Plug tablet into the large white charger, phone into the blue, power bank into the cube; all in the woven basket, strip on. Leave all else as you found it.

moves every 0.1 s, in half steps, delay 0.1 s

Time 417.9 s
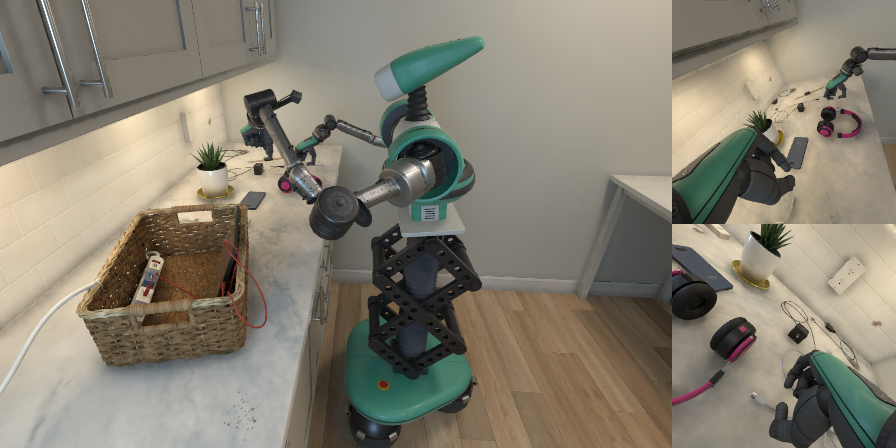C528 R464639642495600500400495499014t516525606i518565607m507543574r490540566l478539559e570619651 L448583518513596527553516417000t515463624i516443625m506456574r490460566l479461560e498591434

Rt501500500i500501500m500501500r500501500
R500524500t501500501r500501500
R500558500m500500501r500500501
R500560500
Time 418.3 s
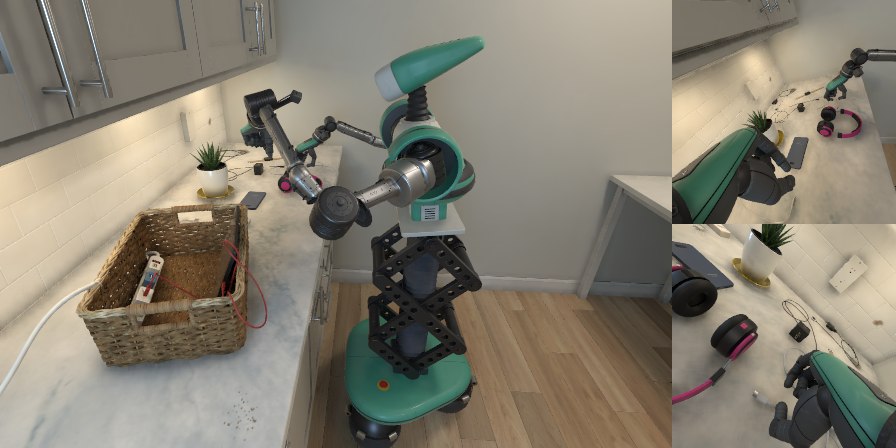C528 R464644642495600500400495499012t518528607i518565607m506544574r490541566l478539559e571621649 L448583518513595527553516417000t515463624i516443625m506456574r490460566l479461560e498591434

R500536500
R500516500
R500514500
R500514500
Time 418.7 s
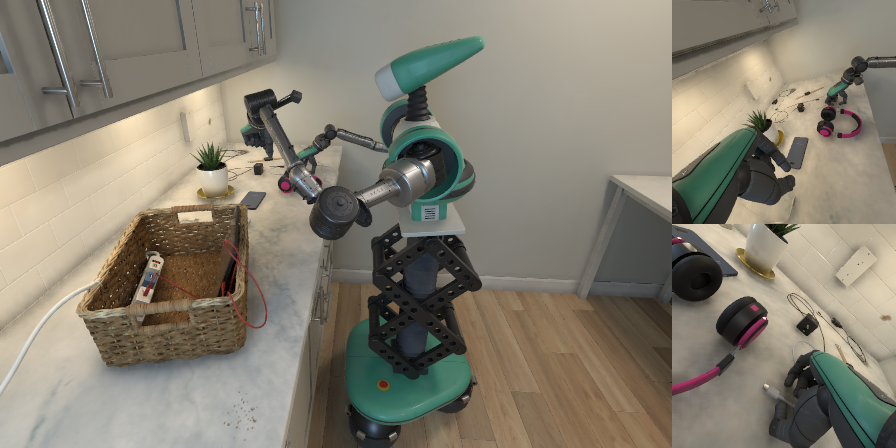C528 R464649642494600500400494499011t518528606i518566607m506544574r490540566l478539559e572622648 L449583518513596527553516417000t515463624i516443625m506456574r490460566l479461560e498591434

Rt500499501
hold
R498512501
Rt500499502i500499500
R498506501t500503502i500496501
R498498501
R498496501t500504501i500495500
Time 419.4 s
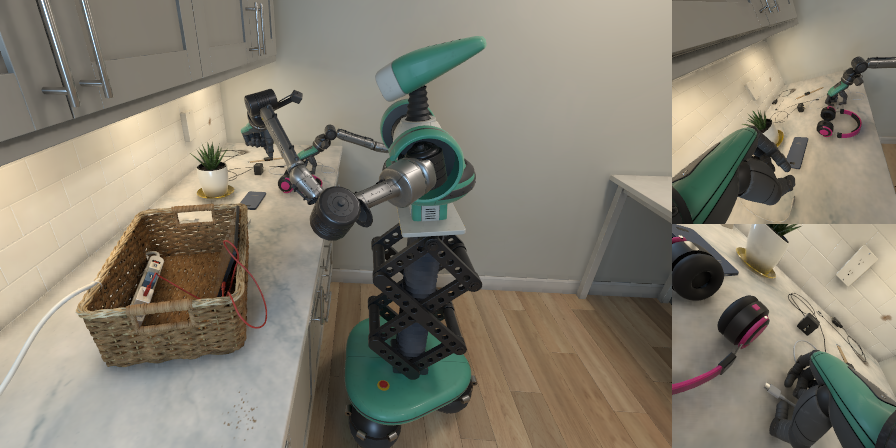C528 R464649642495600500400495499010t517529605i518565608m506543574r490540566l478539559e572622648 L449583518513595527553516417000t515463624i516443625m506456574r490460566l479461560e498591434

Ri501494499
Rt501502500i501494500
Rt501502500i501495500
Rt500502500i500495500
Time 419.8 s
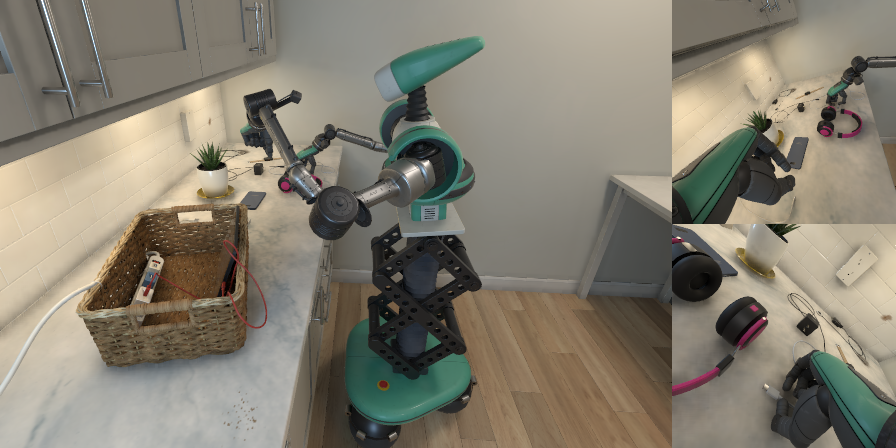C528 R464649642495600500400495499002t518533606i519558608m506543574r490540566l478539559e572622648 L448583518513596527553516417000t515463624i516443625m506456574r490460566l479461560e497591434

Rt500503500i501495500
Rt500503500i501495500
Rt500503500
Rt500504500
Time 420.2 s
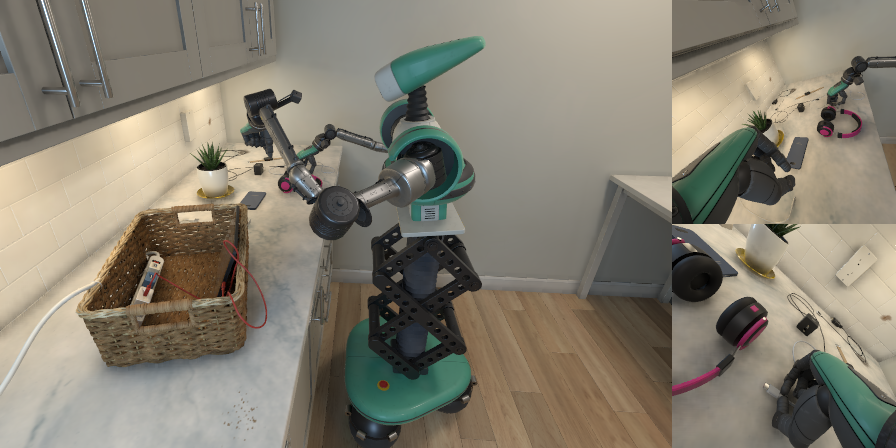C528 R464649642495600500400495499000t518536606i520552608m506543574r490540566l478539559e572622648 L448583519513596527553516417000t515463624i516443625m506456574r490460566l479461560e498591434

Rt500499499i500499499
Rt500502498i500496497m500500498r500500498l501500499
Rt500502498m500500497r500500497l501501498
Rm500500497l501501497
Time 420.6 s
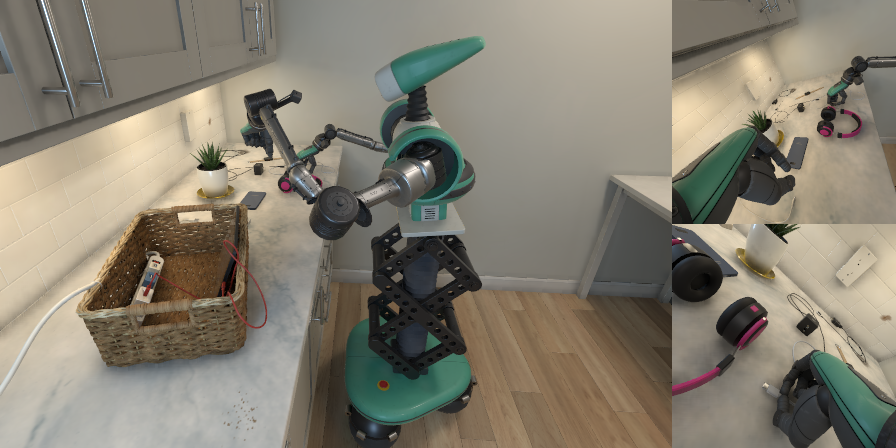C528 R464649642495600500400495499000t518537606i520551608m506543574r490540566l478539559e572622648 L449583518513596527553516417000t515463624i516443625m506456574r490460566l479461560e498591434

Rm500500497r500500497
Rm500500497r500500497l500500498
Rm500500497l500501498
Rm500500497r500501498
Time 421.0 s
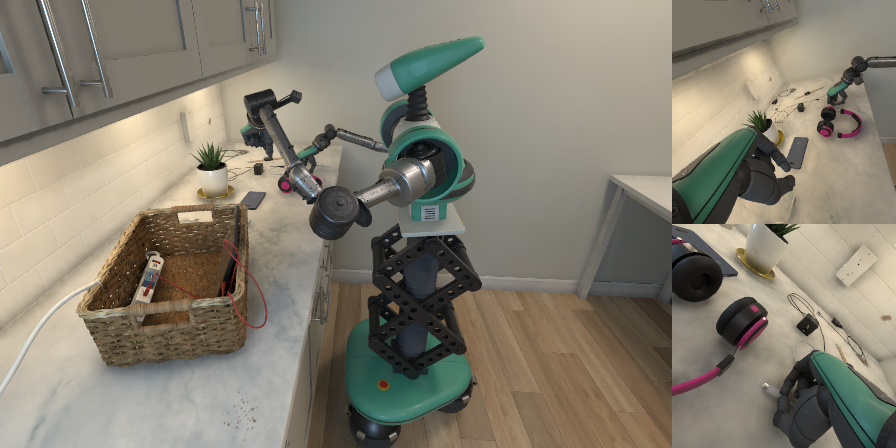C528 R464649642495600500400495499000t518537606i519551607m506544569r490540562l479540556e572622648 L449583518513596527553516417000t515463624i516443625m506456574r490460566l479461560e498591434

R500494500
R499486498
R499478498
R501472497
